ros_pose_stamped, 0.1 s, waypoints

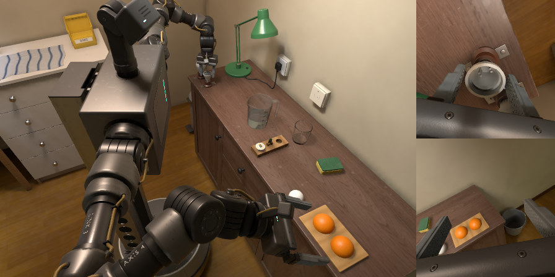R 509 -438 423, 91 4 -42, 4 -100 -1, 110. L 271 679 76, 0 0 -100, -96 27 0, 61. Base. Camera 298 -701 984, -2 69 -72, 100 1 -1
right_pose: {position: {x: 0.5089, y: -0.4376, z: 0.4228}, orientation: {x: -0.844, y: -0.014, z: -0.537, w: 0.012}}
right_gripper: {position: 0.1100}
left_pose: {position: {x: 0.2709, y: 0.6793, z: 0.0760}, orientation: {x: -0.605, y: 0.796, z: 0.001, w: 0.000}}
left_gripper: {position: 0.0608}
base: {forward: 0.0000, left: 0.0000, turn_left: 0.000}

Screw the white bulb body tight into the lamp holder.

right_pose: {position: {x: 0.5090, y: -0.4386, z: 0.4228}, orientation: {x: -0.843, y: -0.014, z: -0.537, w: 0.012}}
left_pose: {position: {x: 0.2707, y: 0.6791, z: 0.0758}, orientation: {x: -0.603, y: 0.798, z: 0.000, w: 0.000}}
left_gripper: {position: 0.0468}
base: {forward: 0.0001, left: 0.0000, turn_left: 0.000}
